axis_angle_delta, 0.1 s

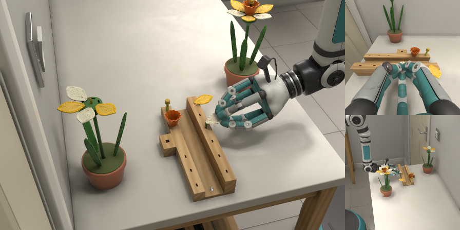R 651 -84 73, 94 -1 -34, -28 -59 -76, 2, tips 0 -10 146, 10 -3 146, 6 11 147, -4 4 146, -14 -3 146. Base. Camera 945 543 704, -20 -71 -68, -96 27 0

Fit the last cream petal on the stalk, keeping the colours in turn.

position: 1.4 0.2 3.1; rotation: -0.07 -0.28 0.96 1.6; gripper: 0.0; thumb: 0.0 1.1 -0.7; index: -1.6 0.5 -1.0; middle: -0.8 -1.6 -1.0; ring: 0.8 -1.0 -0.9; little: 1.5 0.2 -0.8
base: 0.0 0.0 0.0
